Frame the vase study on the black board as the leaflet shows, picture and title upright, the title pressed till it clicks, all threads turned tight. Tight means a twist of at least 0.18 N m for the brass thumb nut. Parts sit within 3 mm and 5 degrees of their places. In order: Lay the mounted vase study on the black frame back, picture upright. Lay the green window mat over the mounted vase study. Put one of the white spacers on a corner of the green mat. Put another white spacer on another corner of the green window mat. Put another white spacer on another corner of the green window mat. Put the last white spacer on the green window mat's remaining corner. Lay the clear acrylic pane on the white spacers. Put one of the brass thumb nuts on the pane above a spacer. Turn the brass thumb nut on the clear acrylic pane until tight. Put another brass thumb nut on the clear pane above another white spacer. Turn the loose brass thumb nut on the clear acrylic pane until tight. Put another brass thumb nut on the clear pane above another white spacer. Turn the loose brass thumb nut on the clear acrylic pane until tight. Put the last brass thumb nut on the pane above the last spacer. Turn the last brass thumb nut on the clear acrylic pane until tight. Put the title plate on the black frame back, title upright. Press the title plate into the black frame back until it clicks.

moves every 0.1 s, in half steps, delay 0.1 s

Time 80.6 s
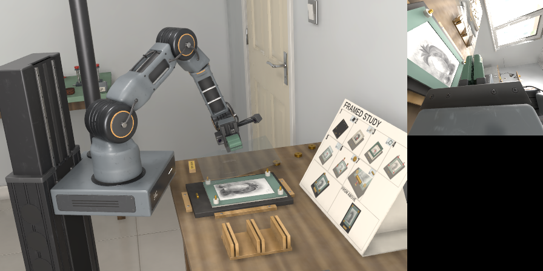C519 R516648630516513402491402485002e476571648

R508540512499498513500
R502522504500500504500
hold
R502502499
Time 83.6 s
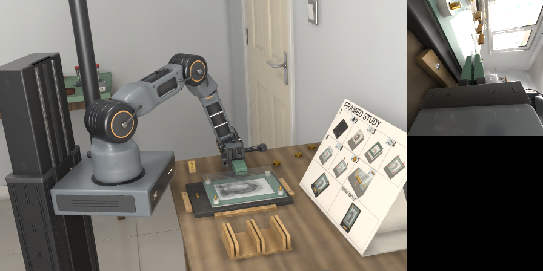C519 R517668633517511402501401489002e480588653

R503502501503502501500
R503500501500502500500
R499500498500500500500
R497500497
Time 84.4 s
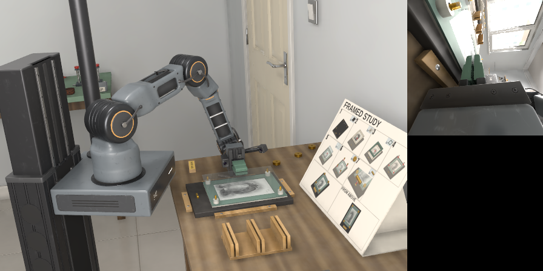C519 R517668633517510402501400490002e481588653

R497500499
R501500497
R500500500
R499502503
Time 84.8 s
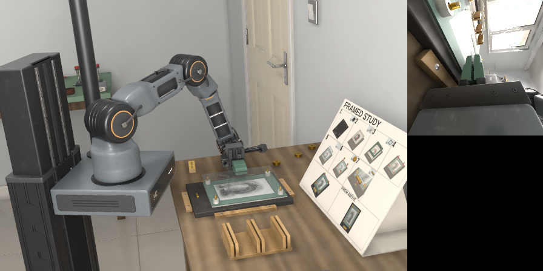C519 R517668632517510402501400490002e481588653

R499504503504500500500
R500504500507500501500
hold
R500504500507500501500
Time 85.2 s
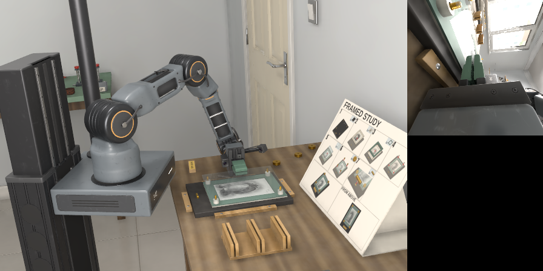C519 R517668633517511402501401489002e480588653

hold
hold
R502504499516500502510
R502506499526500504507
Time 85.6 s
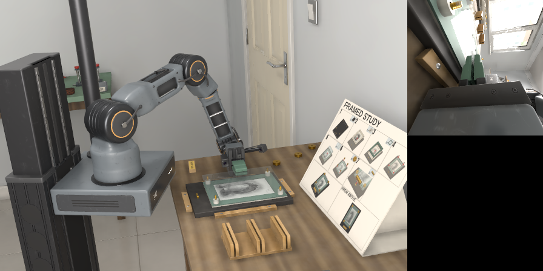C519 R517669633517513402501401487003e480586653

R500506500528500505500
R500508500523500503500
R502504504518500501500
R499502507512500503500
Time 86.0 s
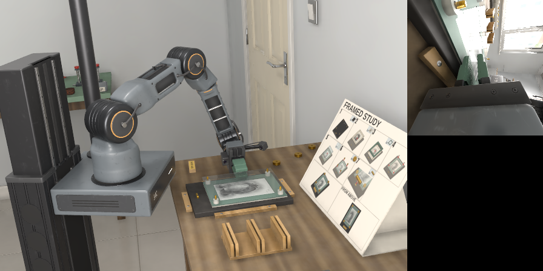C519 R517670633516531406504405469009e479580651

R497500512508500503500
R497498517506500499500
R498494516504500500500
R498492514505500502500
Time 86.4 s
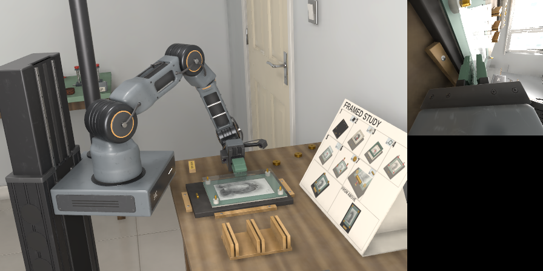C519 R517670636516536408505407465009e478579651

R499484507507500501500
R500478496507500501500
R504484479507500501500
R506494469
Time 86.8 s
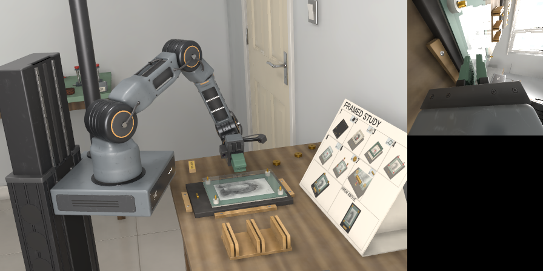C519 R517666635516541410506409460009e477573648

R505504476
R501510488
R504508494
R506502493502500499500
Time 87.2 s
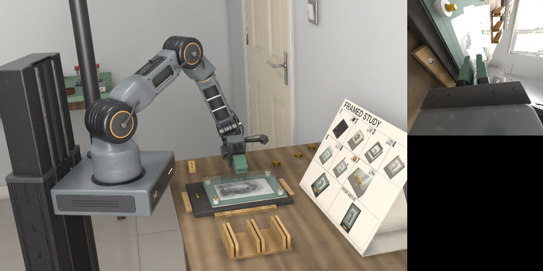C519 R518667632516541410506409459009e478573647

R501502497
R495502502500500500500
R494494507
R497486508
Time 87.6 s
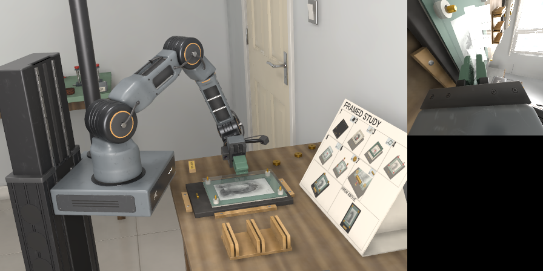C519 R517667632516541410506409459009e478573647

R501488506
hold
hold
hold
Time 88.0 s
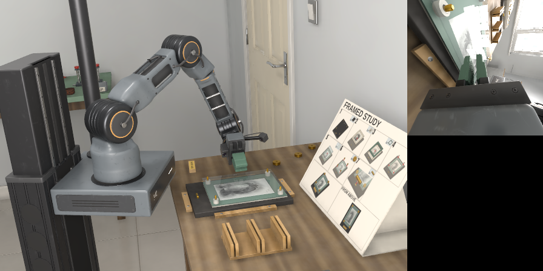C519 R517665633516542410506409459009e477572647

R499482503500500500537
R501464508503500501500
R509454525510500502500
R520458544521500504500
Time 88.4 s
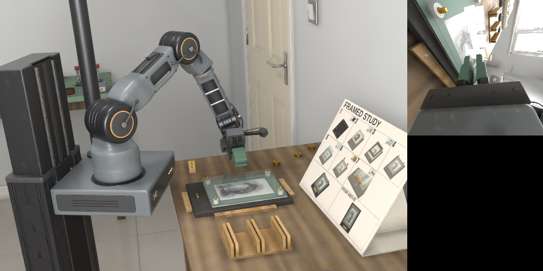C519 R518659635515545412507411456014e475567645

R538480569537500505500
R554508585552500507500
R563524597560500510500
R566530602564500511500
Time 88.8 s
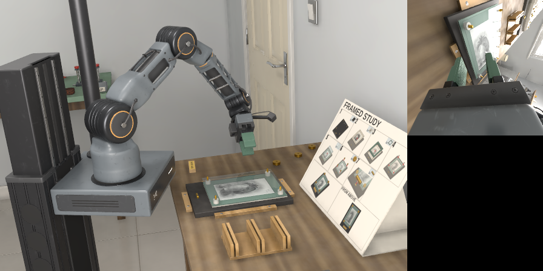C519 R529658653511574433512432427046e475566644

R567530604566500510500
R567530604566500510500
R563528601564500511500
R560524594559500509500
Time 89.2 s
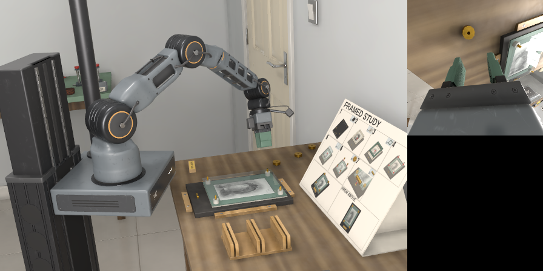C519 R544665679503598481516481403046e482574643

R545518570545500506500
R530512546530500504500
R514506522516500502500
R504504505
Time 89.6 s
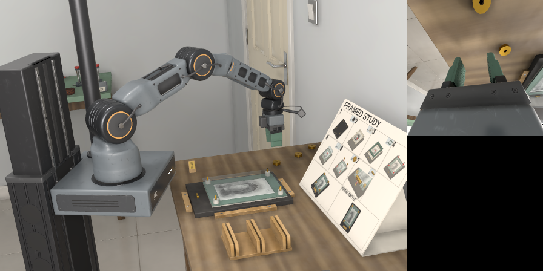C519 R550667687500600499516499401046e487582642

hold
hold
hold
B501500500
B510500500
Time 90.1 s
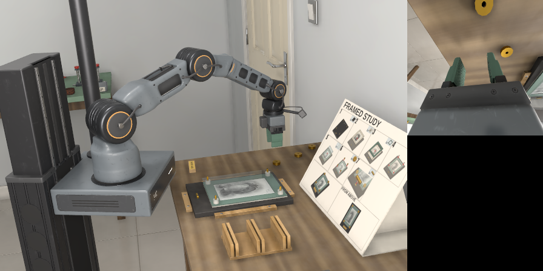C519 R550667687500600500516500401046e487582642

R500500500 B525500500
B538500502
B543500504
B538501505
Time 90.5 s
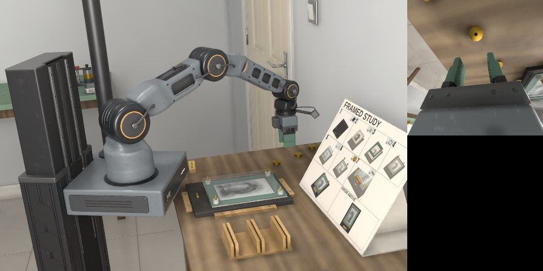C519 R565667683500600500515500401046e501582639

B525501505
hold
hold
hold
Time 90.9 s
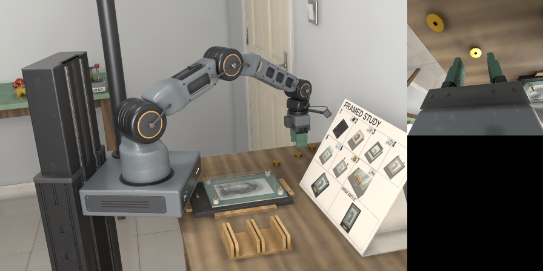C519 R569667684500600500517500401046e507582639

hold
hold
hold
hold
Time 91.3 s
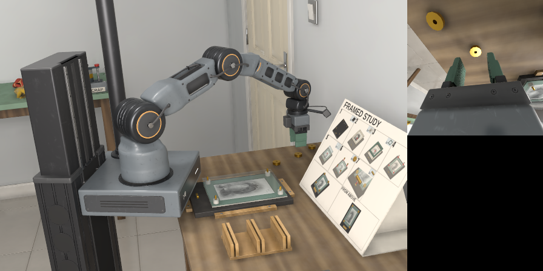C519 R570667684500600500516500401046e507582639

hold
hold
hold
B500500500
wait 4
R500510500
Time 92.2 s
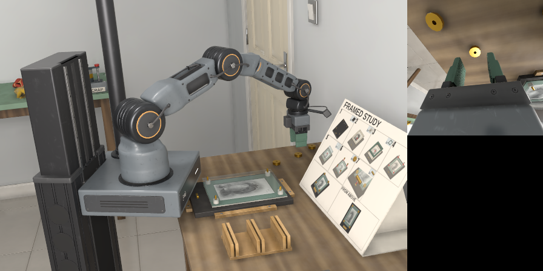C519 R570667683500600500516500401046e507582639

R500524500
R498538501
R498546501
R498544501
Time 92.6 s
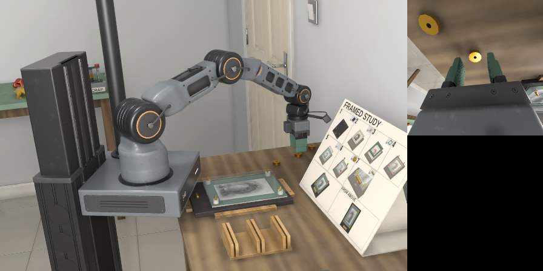C519 R570675683500600500516500401046e508586639

R499534498
R499522498
R500512500
hold
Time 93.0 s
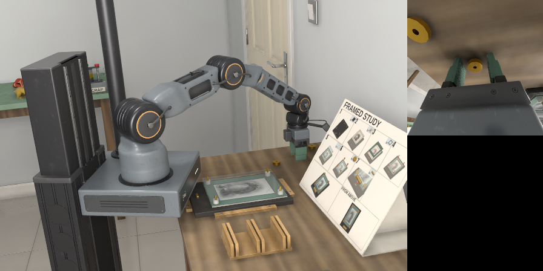C519 R570680683500600500516500401046e509589640

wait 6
R500502500500500500460
R500500500500500500460
R500500500500500500460
hold
R500500500500500500460
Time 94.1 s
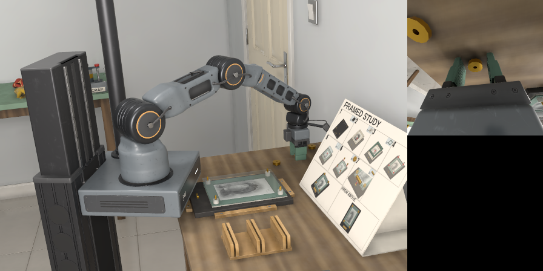C519 R570680683500600500516500401036e509589640

hold
hold
hold
hold
R500482500
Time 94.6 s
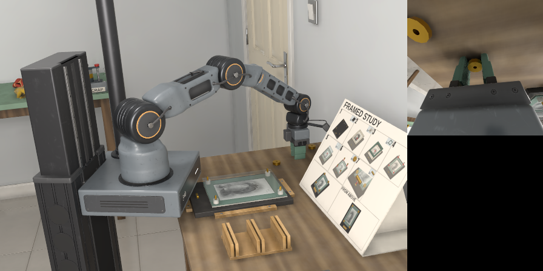C519 R570680683500600500516500401026e509589640

R499460498
R492438486
R482430471
R465444446
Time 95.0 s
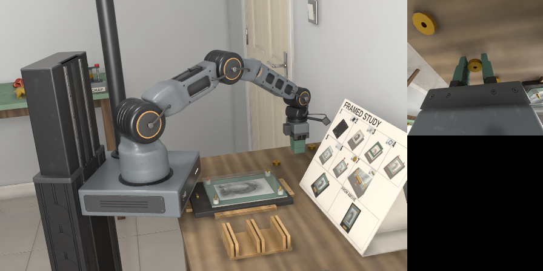C519 R568670681500600500516500401026e506578637

R448466423
R436482406
R430490398
R429492396
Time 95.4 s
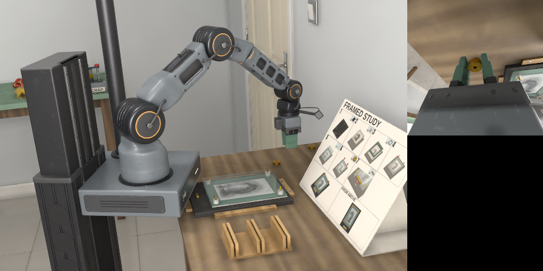C519 R557663664500600500516500401026e499559627

R430494398
R435500404
R444506415
R462510440
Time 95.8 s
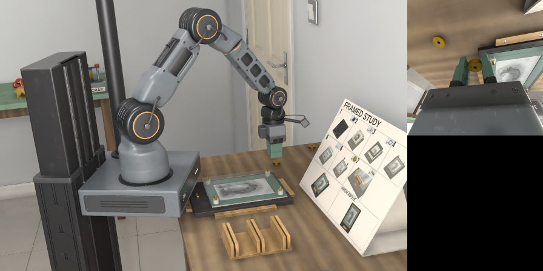C519 R542662642500600500516500401026e491547617

R479512468
R490508487
hold
hold
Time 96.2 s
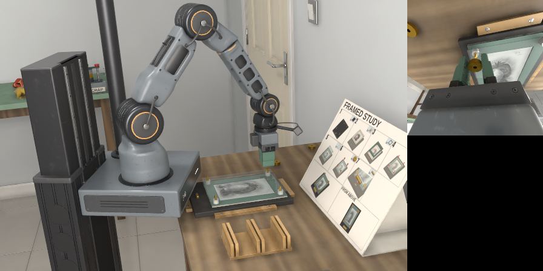C519 R538664636500600500516500401026e491547615

hold
hold
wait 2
R502510499
R502520499
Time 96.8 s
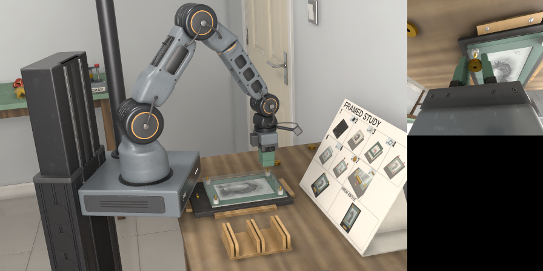C519 R538665636500600500516500401026e491547615

R503518501
R501514502
R500514500
R499518498
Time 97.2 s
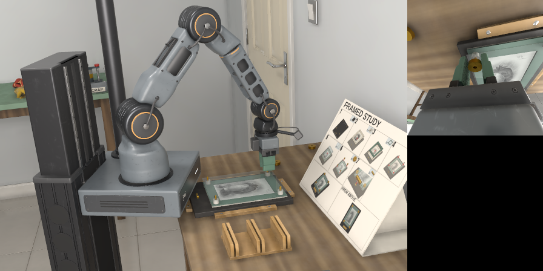C519 R538669636500600500516500401026e494549616

R500514500
hold
hold
R500502500500546500500
R500502500500594500500
